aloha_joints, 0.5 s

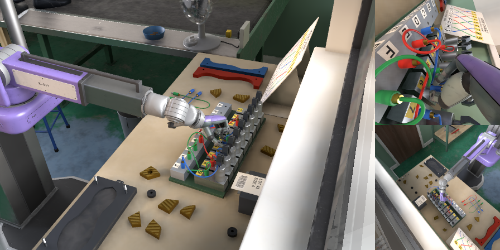R joints -2 86 193 40 -50 -102, 846 114 71, 55 -9 -83, 23 97 5, 0, tips 14 34 122, 17 56 121, 7 33 71, -8 29 65, -17 31 57. Torso joints 590. Base. Camera 1186 -884 962, -34 72 -61, 92 40 -4
[-0.029, 1.498, 0.193, 0.704, -0.879, -1.788, 0.00, 0.014, 0.034, 0.122, 0.017, 0.056, 0.121, 0.007, 0.033, 0.071, -0.008, 0.029, 0.065, -0.017, 0.031, 0.057, 0.590, 0.000, 0.000, 0.000]

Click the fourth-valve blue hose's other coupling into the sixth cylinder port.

[-0.027, 1.492, 0.194, 0.709, -0.875, -1.796, 0.00, 0.017, 0.055, 0.114, 0.020, 0.037, 0.113, 0.007, 0.033, 0.071, -0.008, 0.029, 0.063, -0.016, 0.031, 0.058, 0.590, 0.000, 0.000, 0.000]
